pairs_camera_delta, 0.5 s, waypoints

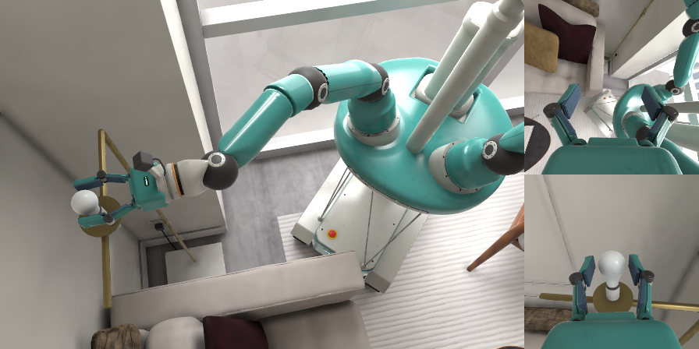R -301 49 712, -96 24 -15, -28 -88 38, 56. L 522 137 733, -79 14 59, -16 -99 3, 96. Camera 2063, -1 -40 -91

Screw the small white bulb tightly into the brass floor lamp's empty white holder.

R: position x=+0 y=-2 z=-1 rotation rx=-1.0 ry=-13.9 rz=-32.9 | L: position x=+0 y=-2 z=+0
